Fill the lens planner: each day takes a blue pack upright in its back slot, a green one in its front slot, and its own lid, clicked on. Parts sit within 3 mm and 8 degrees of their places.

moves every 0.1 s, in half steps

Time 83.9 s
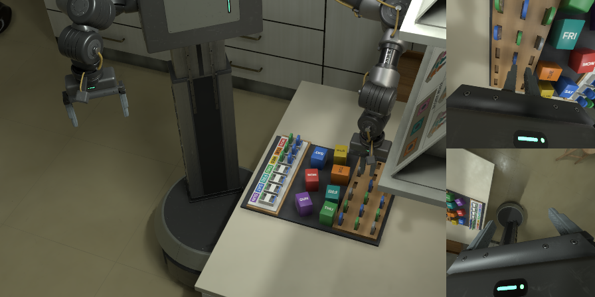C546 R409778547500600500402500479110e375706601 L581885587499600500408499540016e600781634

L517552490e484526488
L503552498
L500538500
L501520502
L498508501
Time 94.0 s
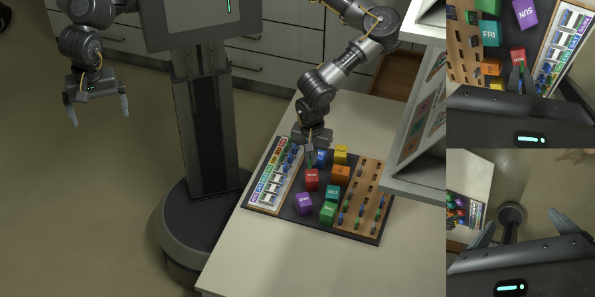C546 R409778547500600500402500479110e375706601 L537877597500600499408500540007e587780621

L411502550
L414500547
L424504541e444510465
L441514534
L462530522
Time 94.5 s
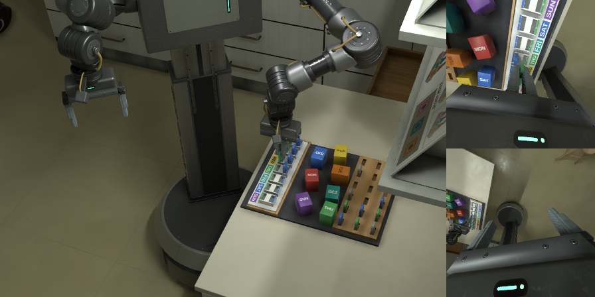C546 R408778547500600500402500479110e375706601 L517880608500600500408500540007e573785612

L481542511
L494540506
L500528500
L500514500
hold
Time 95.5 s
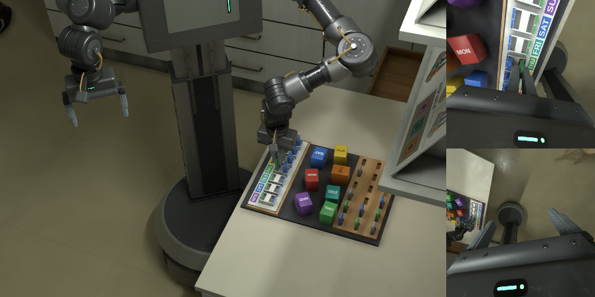C546 R409778547500600500402500479110e375706601 L516889609500600500408500540007e570793612

L500520500
L500520500
L498516501
L500508500
hold
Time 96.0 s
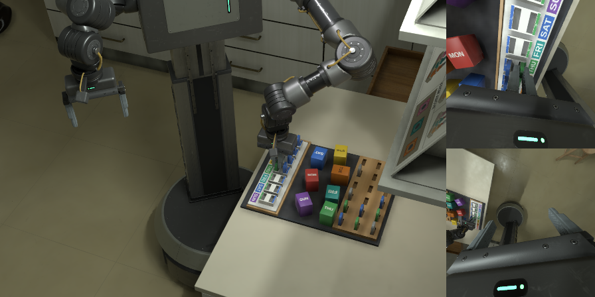C546 R409778547500600500402500479110e375706601 L516893608500600500408500540007e570796613

hold
L500500500
L500500500500500500510
L500500500500500500509
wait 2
L500498500
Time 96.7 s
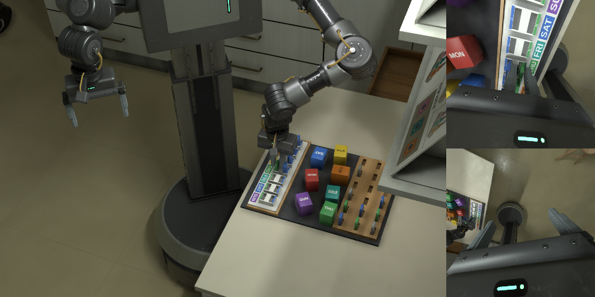C546 R409778547500600500402500479110e375706601 L516893608500600500408500540016e570796613

L500482500
L500466500
L506456499
L515456494
L536470482e527464508
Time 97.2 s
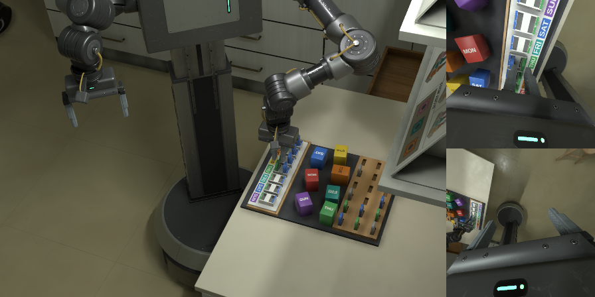C546 R408778547500600500402500479110e375706601 L517885608500600500408500540016e572790613

L558486469
L576496459
L586500453
L592500452
L594500451
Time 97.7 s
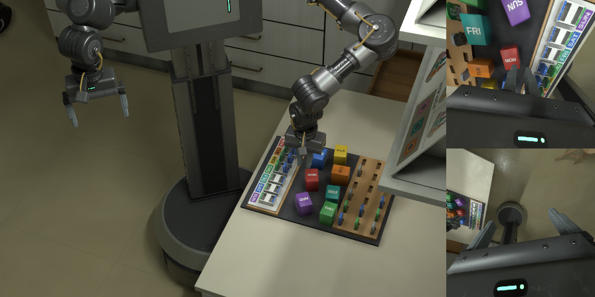C546 R409778547500600500402500479110e375706600 L538883597500600500408500540016e586784620

L591500450
L591498450e528480521
L590498451
L592500452
L594500451
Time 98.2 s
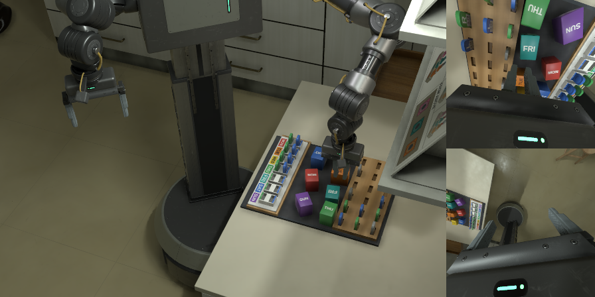C546 R409778547500600500402500479110e375706601 L563883584500600500408500540016e593781626

L591500450
L588500452
L583502455
L567512464
L550526474
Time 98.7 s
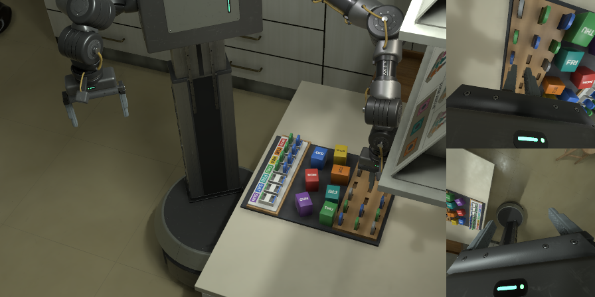C546 R409778547500600500402500479110e375706601 L586884572499600500408499540016e590782624

L526546485
L510556494
L502546499
L500530500
L500514500
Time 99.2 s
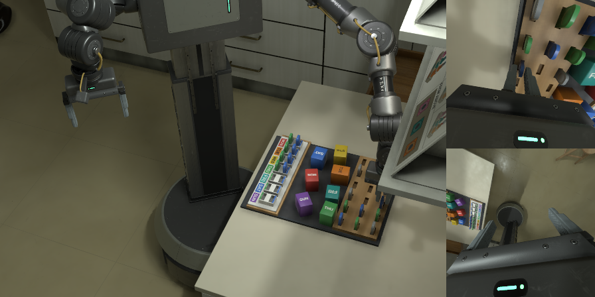C546 R409778547500600500402500479110e375706601 L590895570500600500408500540016e584791621

hold
hold
L500500500500500500484
L500500500
hold
hold
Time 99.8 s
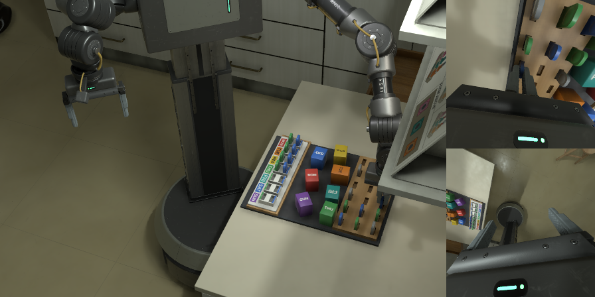C546 R409778547500600500402500479110e375706601 L590896570500600500408500540008e584792621

L500496500
L500482500e507480501
L498464501
L497440502
L493426504
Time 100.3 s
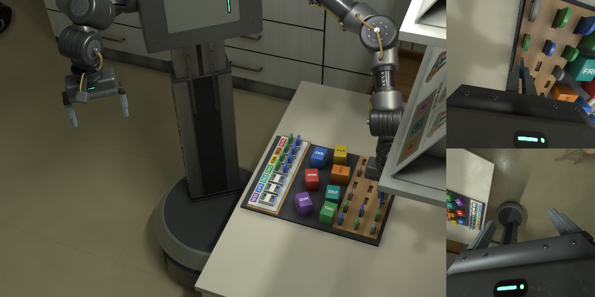C546 R409778547500600500402500479110e375706601 L589888570500600500408500540007e587785622

L476434511
L455452518
L434474526
L418490530e505488504
L411500534e496494493
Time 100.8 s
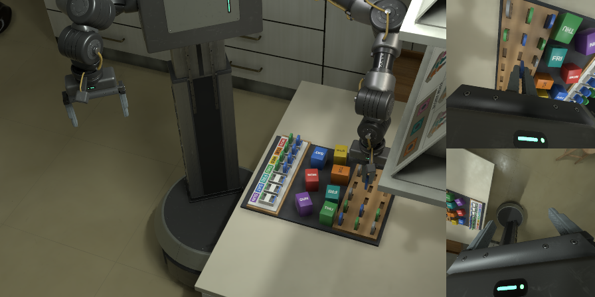C546 R409778547500600500402500479110e375706601 L576877575500600500408500540007e592777625

L407500534
L410500535
L410498535
L410500535
L410502535
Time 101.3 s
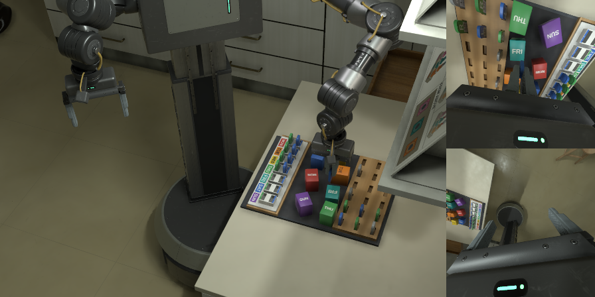C546 R409778547500600500402500479110e375706601 L553877583500600500408500540007e589779622

L409500534
L409500534e453506467
L411500534
L415500532
L426506528
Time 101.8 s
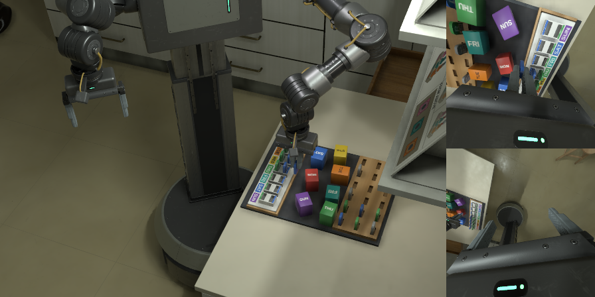C546 R408778547500600500402500479110e375706601 L526878593500600500408500540007e577782614

L441512522
L467530514
L483544507
L494540501
L498526501
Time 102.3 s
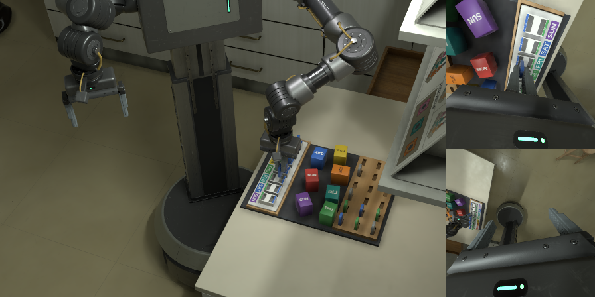C546 R409778547500600500402500479110e375706601 L517885596500600500408500540007e569789611

L501514502
hold
hold
hold
L500506500
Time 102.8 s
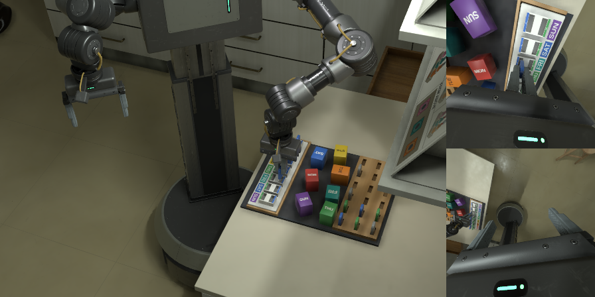C546 R409778547500600500402500479110e375706601 L517887597500600500408500540007e570791611

L500514500
L500518500
L500520500
L501520502
L500518500
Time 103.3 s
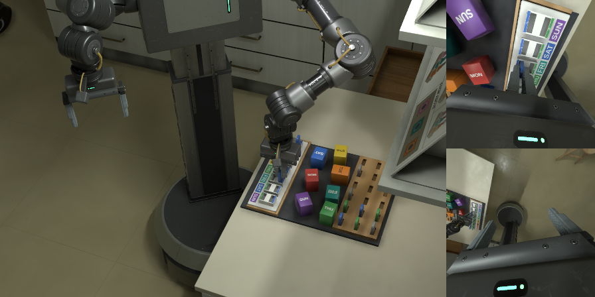C546 R409778547500600500402500479110e375706601 L517892597500600500408500540007e569794612

hold
hold
hold
L501500502500500500510
L501500502500500500509
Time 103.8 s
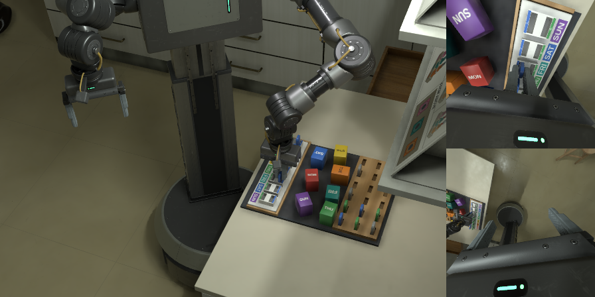C546 R409778547500600500402500479110e375706601 L517893597500600500408500540017e569795612

hold
L500500500
L500498500
L500482500e499480494
L500466500e501472493
L505456497e507468496
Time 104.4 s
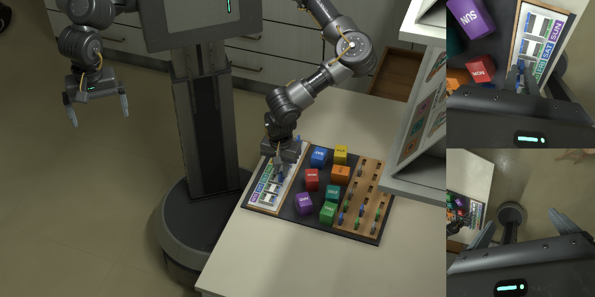C546 R409778547500600500402500479110e375706601 L518888597500600500408500540016e569791611

L512456493
L531470482
L549486472
L568496461
L580500455
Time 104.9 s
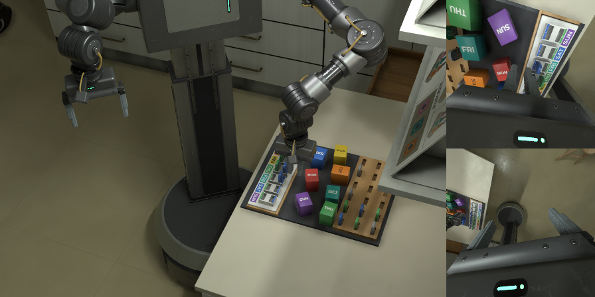C546 R409778547500600500402500479110e375706600 L530883589500600500408500540016e576785614

L585500452
L585498452
L585498452e524484514
L582500451e513486506
L582500451
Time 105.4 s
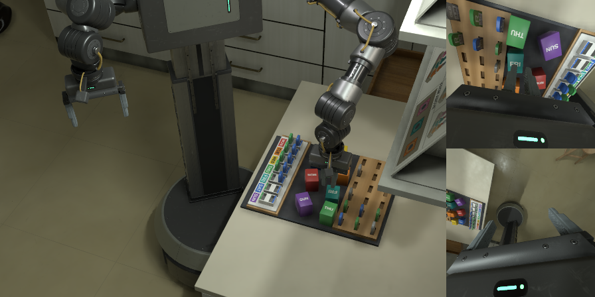C546 R409778547500600500402500479110e375706601 L553883576500600500408500540016e583782618

L583500453
L585500452
L584500450
L579500453
L575502458
